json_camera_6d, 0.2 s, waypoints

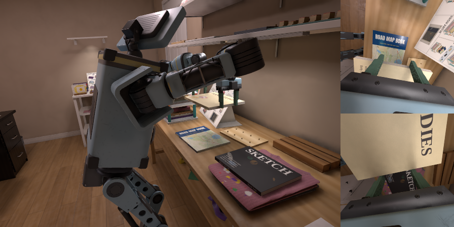R 283 -45 939, 8 96 26, 94 -16 31, 70. L 180 -123 1209, 6 93 36, 94 -18 31, 70. Base. Camera 535, -7 -95 -31
{"right": {"position": [0.283, -0.045, 0.939], "rotation": [-0.342, -0.224, 0.913, 0.936, -0.163, 0.311], "gripper": 0.070}, "left": {"position": [0.180, -0.123, 1.209], "rotation": [-0.349, -0.317, 0.882, 0.935, -0.178, 0.306], "gripper": 0.070}, "base": [0.000, 0.000, 0.000]}

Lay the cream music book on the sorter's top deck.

{"right": {"position": [0.279, -0.050, 0.946], "rotation": [-0.354, -0.248, 0.902, 0.932, -0.174, 0.318], "gripper": 0.070}, "left": {"position": [0.183, -0.123, 1.201], "rotation": [-0.344, -0.292, 0.892, 0.936, -0.176, 0.304], "gripper": 0.070}, "base": [0.001, 0.032, 0.027]}
